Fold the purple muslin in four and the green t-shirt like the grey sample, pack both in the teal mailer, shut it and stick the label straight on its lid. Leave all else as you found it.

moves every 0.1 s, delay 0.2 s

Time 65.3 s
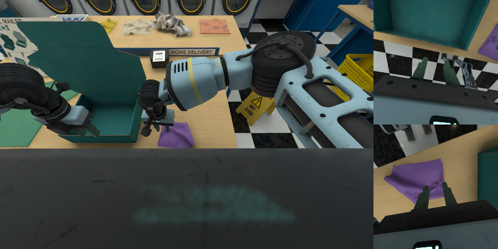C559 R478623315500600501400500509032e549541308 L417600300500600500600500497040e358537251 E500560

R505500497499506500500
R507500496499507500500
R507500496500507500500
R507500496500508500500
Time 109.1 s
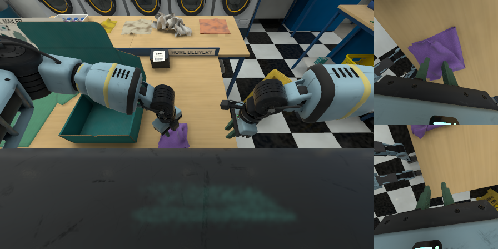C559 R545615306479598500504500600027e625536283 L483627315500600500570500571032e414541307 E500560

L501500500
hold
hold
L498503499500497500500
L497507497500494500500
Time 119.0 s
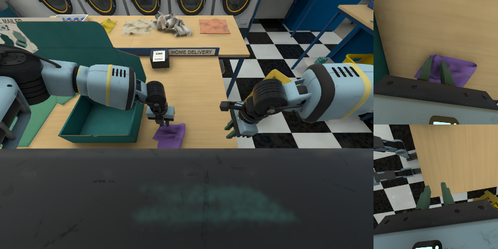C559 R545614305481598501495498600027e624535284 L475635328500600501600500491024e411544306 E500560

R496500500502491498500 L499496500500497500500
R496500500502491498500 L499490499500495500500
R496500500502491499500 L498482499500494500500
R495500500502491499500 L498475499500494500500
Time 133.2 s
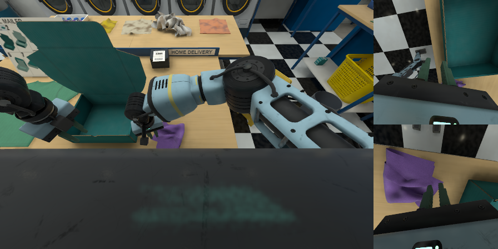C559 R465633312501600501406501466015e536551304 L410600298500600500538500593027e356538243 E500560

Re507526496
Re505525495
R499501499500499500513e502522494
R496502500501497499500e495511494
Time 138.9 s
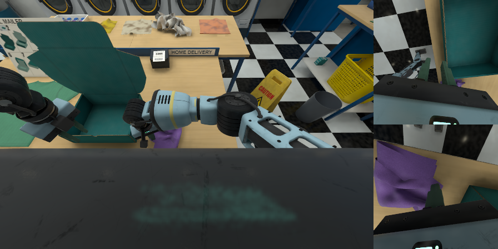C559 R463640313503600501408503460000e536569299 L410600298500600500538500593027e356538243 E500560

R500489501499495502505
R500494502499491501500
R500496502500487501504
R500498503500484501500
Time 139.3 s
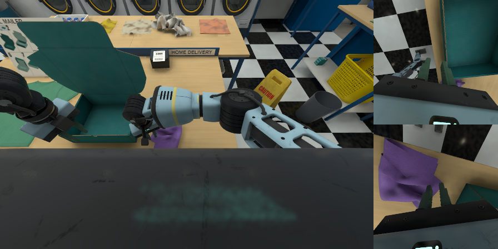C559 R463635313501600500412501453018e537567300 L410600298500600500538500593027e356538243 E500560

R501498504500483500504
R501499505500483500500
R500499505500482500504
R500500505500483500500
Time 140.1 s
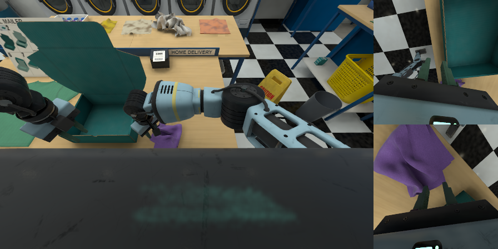C559 R464634316500600500442500418034e537564301 L410600298500600500538500593027e356538243 E500560

R500503500500494500500
R500505500
R500507500
R500505500
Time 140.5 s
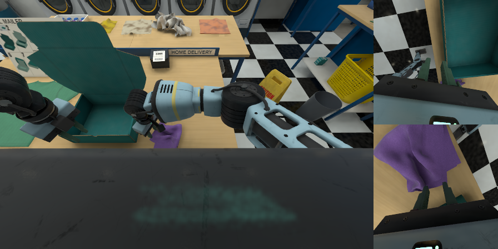C559 R464634317500600500459500409034e537564301 L410600298500600500538500593027e356538243 E500560

R500502500
hold
hold
R499502500500499500500
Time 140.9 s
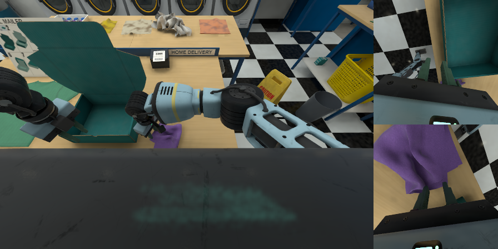C559 R464636317500600500459500409034e537565301 L410600298500600500538500593027e356538243 E500560

R498505500500497500500
R498506500500497500500
R498505500500498500500
hold
R499501500500499500500
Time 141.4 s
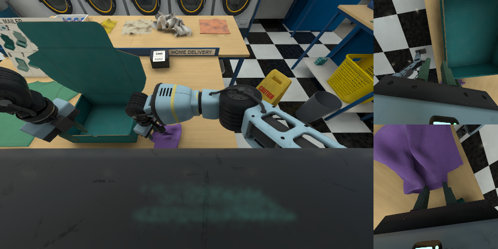C559 R463638317500600500461500408034e536566300 L410600298500600500538500593027e356538243 E500560

hold
R500500500
hold
R500501500
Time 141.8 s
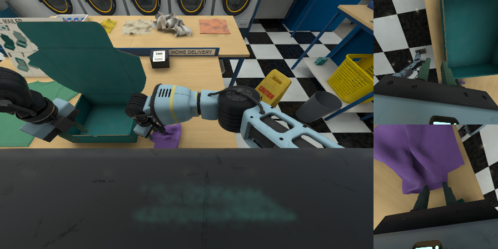C559 R463638317500600500463500407034e535566300 L410600298500600500538500593027e356538243 E500560

R500503500
R500503500
R500503500
R500503500
R500503500500500500497
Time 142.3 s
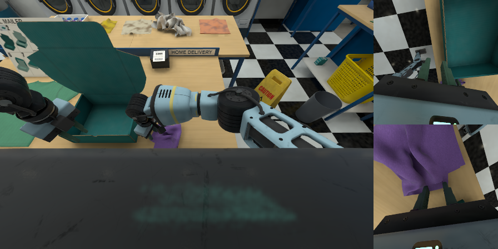C559 R463639317500600500463500407034e535566300 L410600298500600500538500593027e356538243 E500560

hold
R500502500500500500494
hold
R500503499499500500497
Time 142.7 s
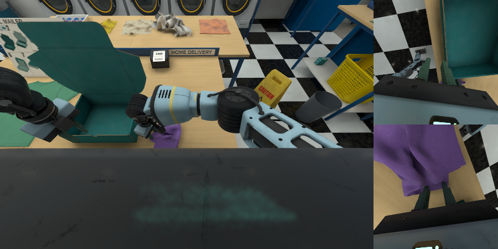C559 R463639318500600501463501407027e535566300 L410600298500600500538500593027e356538243 E500560

hold
R500502499499500500497
hold
R500503499499500501496
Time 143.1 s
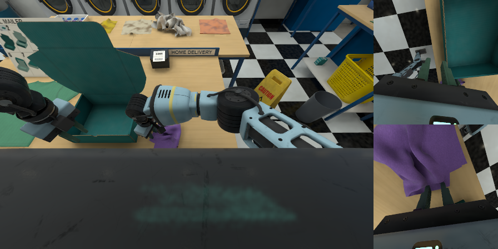C559 R463639318501600501463501407022e535566300 L410600298500600500538500593027e356538243 E500560

hold
R500503498500500500496
hold
R500502499499500500495
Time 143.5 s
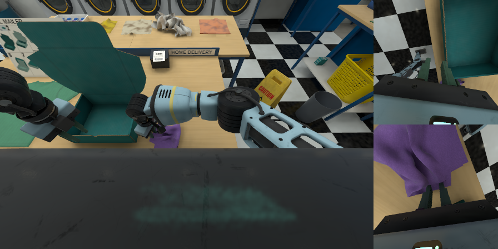C559 R463639318500600501463501407015e535566300 L410600298500600500538500593027e356538243 E500560

R500503499
R500503499499500500497
hold
R500503499500500501505
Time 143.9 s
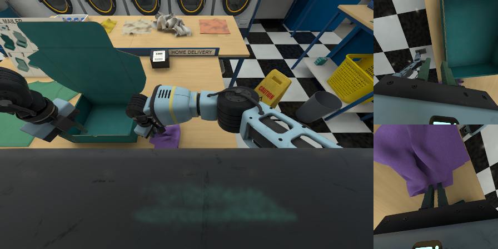C559 R463639317501600501463501407004e535566300 L410600298500600500538500593027e356538243 E500560

hold
R500503500499500500493
hold
hold
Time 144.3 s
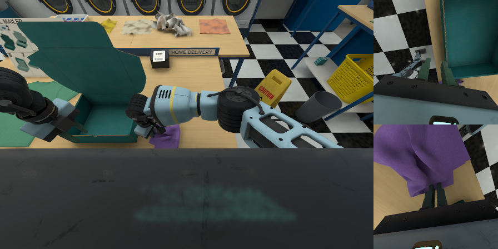C559 R463639317500600501463501407007e535566300 L410600298500600500538500593027e356538243 E500560

R500502499
hold
R500503499
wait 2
R500494499500503500510
R500485499500505500517
R500481500500505501500
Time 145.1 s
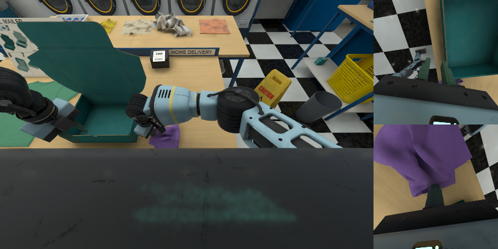C559 R463639317501600500463500407000e535566300 L410600298500600500538500593027e356538243 E500560

R501484500499505501509
R501489501499506500500
R501494502500506500505
R503497504500506500500
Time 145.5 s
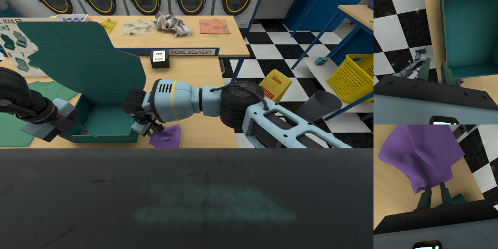C559 R463633317500600500456500410024e537563301 L410600298500600500538500593027e356538243 E500560

R505498506500506500506
R507499508500507500500
R509499511500507500505
R511500513500506500500
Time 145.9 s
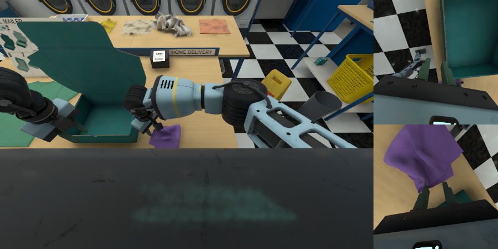C559 R465631319500600500447500415035e539562302 L410600298500600500538500593027e356538243 E500560

R511500513500506500500
R507500508
hold
hold
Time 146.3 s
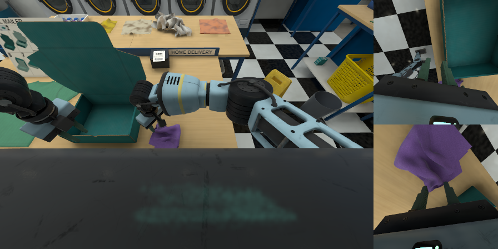C559 R469630324500600500440500420040e541562303 L410600298500600500538500593027e356538243 E500560

hold
hold
R499502495500496500500
R498505491500491500500
R498510491500490499500
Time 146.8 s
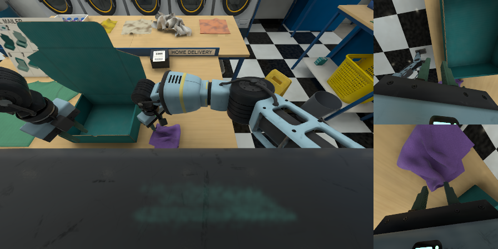C559 R469630324500600500439500420040e542562304 L410600298500600500538500593027e356538243 E500560

R499514494500491499500
R499515497499494500500
R499512499
R500507499500499500500
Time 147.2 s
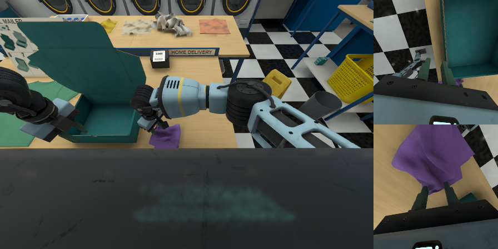C559 R469634321501600500451500413040e541563303 L410600298500600500538500593027e356538243 E500560

hold
hold
hold
R500500501500500500493
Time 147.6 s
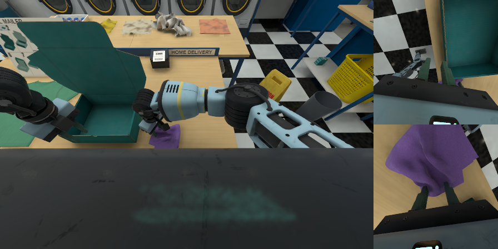C559 R468638321500600499453500412040e540565302 L410600298500600500538500593027e356538243 E500560

hold
hold
hold
R500500499500500500494
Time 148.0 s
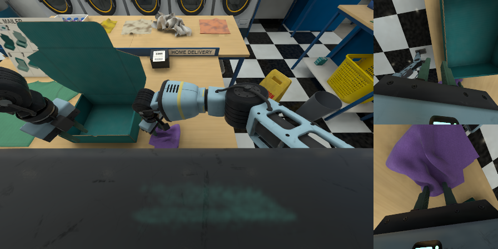C559 R469638321500600499453500412033e540565302 L410600298500600500538500593027e356538243 E500560

hold
hold
hold
R500501501500500500495
hold
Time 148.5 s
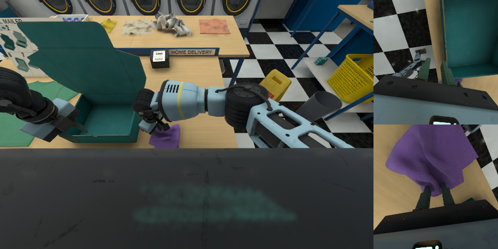C559 R469638321500600500453500412027e540565302 L410600298500600500538500593027e356538243 E500560

hold
hold
R500500499500500500495
hold
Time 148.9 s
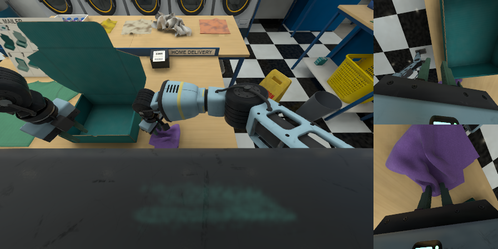C559 R469638321500600500453500412022e540565302 L410600298500600500538500593027e356538243 E500560

R500500500
hold
R500500500500500500495
hold
hold
